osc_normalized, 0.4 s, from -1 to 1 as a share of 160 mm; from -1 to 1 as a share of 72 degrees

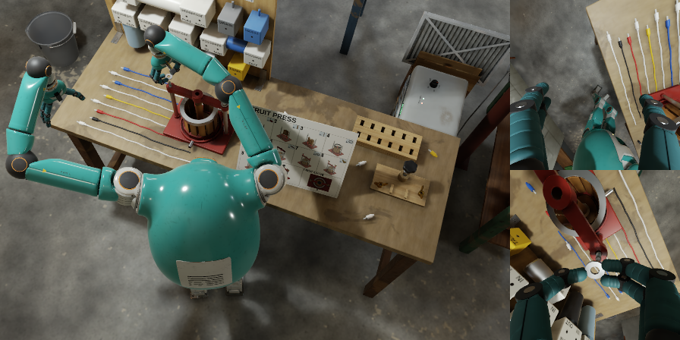R 505 108 286, 4 -6 -100, -57 82 -7, 17, tips 0 -19 130, 12 16 130, -12 15 131. L 361 469 315, 1 0 -100, 64 -77 1, 126, tips 0 75 145, 12 -74 147, -12 -74 147. Base. Camera -621 -98 1771, 44 -5 -90, -7 -100 3

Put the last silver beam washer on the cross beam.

[-0.026, 0.006, -0.087, 0.008, 0.008, 0.000, 0.96, 0.000, 0.000, 0.000, 0.000, 0.000, 0.000, 0.000, 0.000, 0.000, 0.000, 0.000, 0.000, 0.000, 0.000, 0.000, -1.00, 0.000, 0.000, 0.000, 0.000, 0.000, 0.000, 0.000, 0.000, 0.000, 0.000, 0.000, 0.000]
